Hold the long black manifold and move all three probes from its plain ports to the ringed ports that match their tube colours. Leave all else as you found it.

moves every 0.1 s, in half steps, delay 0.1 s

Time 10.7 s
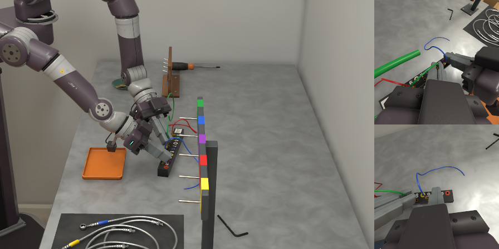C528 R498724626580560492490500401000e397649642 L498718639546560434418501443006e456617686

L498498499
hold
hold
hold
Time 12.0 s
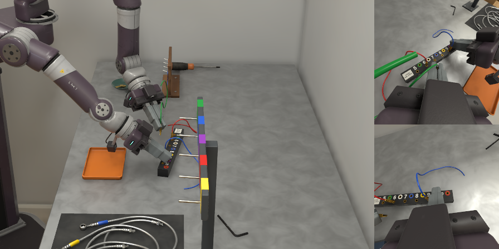C528 R498724626580560492490500400000e397649642 L493717661546559434418501443006e460614704

L532504536
L530504496
L529504471
L528502460
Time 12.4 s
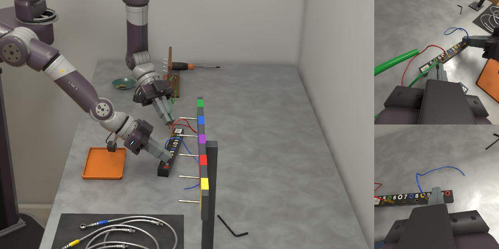C528 R498724626580560492490500401000e397649642 L500718666546559434418500443006e462616706

L525504463
L518502474
L508504486
hold
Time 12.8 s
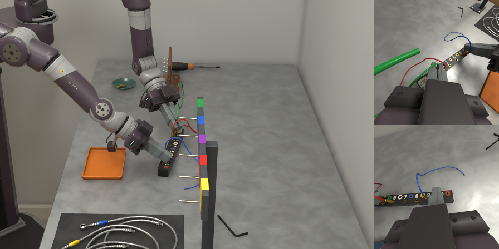C528 R498724626580560492490500400000e397649642 L504719660546560434418501443006e462618702

hold
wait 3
L501500498
L502500499
L502504501
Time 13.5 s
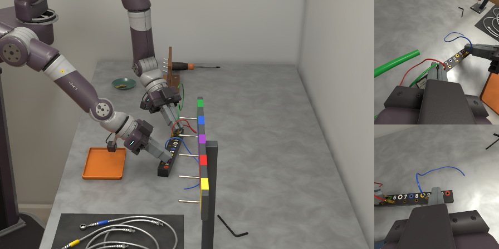C528 R498724626580560492490500400000e397649642 L505719659546559434418501443006e462618702

L500508500
L498512499502500501500
L498512499
L498518499501500502500
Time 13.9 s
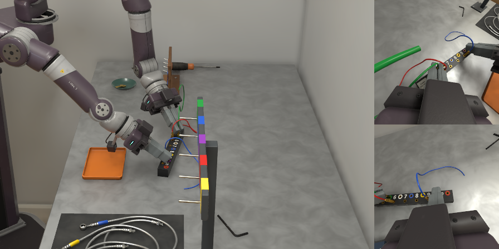C528 R498724626580560492490500400000e397649642 L505721659546560434418501443006e463620702

L498520499
L498524499503500503500
L498526499
L498522499
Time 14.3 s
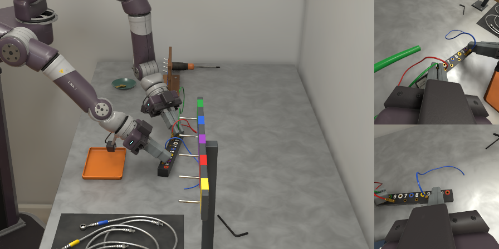C528 R497724626580560492490500401000e397649642 L505723659546559434418501443006e463622702

hold
hold
hold
L498514499
L498506499503500503500
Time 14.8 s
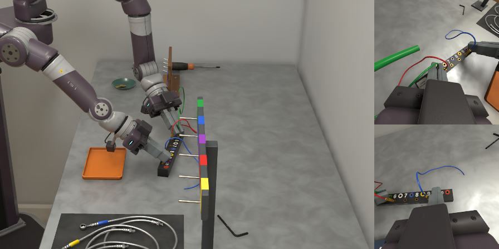C528 R497724626580560492490500400000e397649642 L505723659546559434418501443006e463622702

L498498499501500502500
L498494499
L498492499
hold
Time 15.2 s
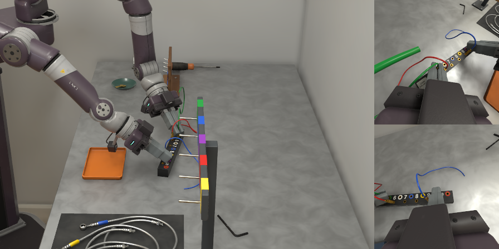C528 R498724626580560492490500400000e397649642 L505723659545560434418500443006e463621702

hold
hold
L500494500498500499510
L500494500498500499507
hold
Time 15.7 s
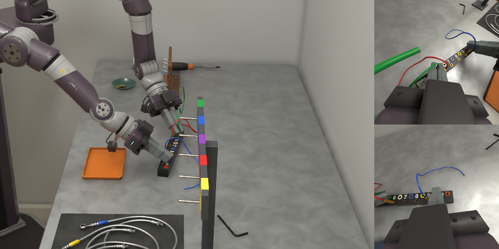C528 R498724626580560492490500401000e397649642 L505722659546560434418500443013e463620702

hold
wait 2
L498500499
hold
hold
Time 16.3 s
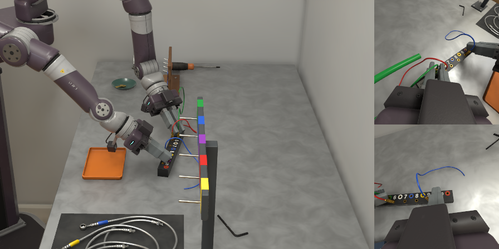C528 R498724626580560492490500400000e397649642 L505722659545560434418500443013e463621702

R487512503 L492498508
R487504503 L485496519
R489494503 L473490532501504498500
R489488501 L463488536501508498503
R491486489 L457490507500512500500
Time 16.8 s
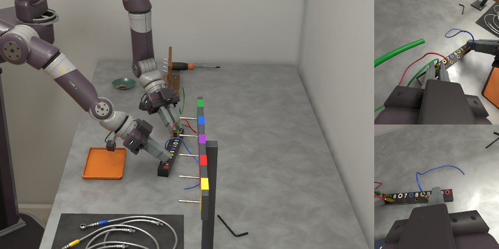C528 R497724626579561492490500401000e397645642 L501721664545560433417501445013e463618707

R490492475 L457494467500514500500
R491498471 L459498431500516500500
R493502473 L464500413500516500500
R494510486 L474500414500514500500
